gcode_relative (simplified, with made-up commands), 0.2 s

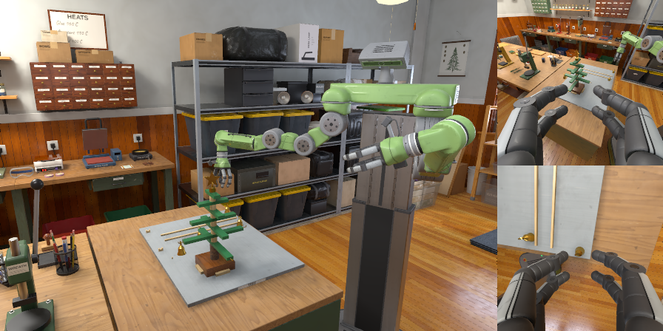R 225 -766 173, 15 11 -98, -23 -96 -15, 34, tips 18 -25 147, 18 25 146, -18 25 146, -18 -25 147. L 632 97 516, 2 -92 -40, -100 -3 0, 38, tips 18 27 147, 18 -27 147, -18 -27 147, -18 27 147. Base. Camera 1558 428 749, -77 -59 -25, -60 80 0

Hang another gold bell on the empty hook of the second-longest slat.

T1 G91 G1 X3.8 Y11.7 Z-2.4 A-1.1 B0.9 C14.2 S34.6
T2 G91 G1 X0.0 Y0.0 Z0.0 A0.0 B0.0 C0.0 S37.7
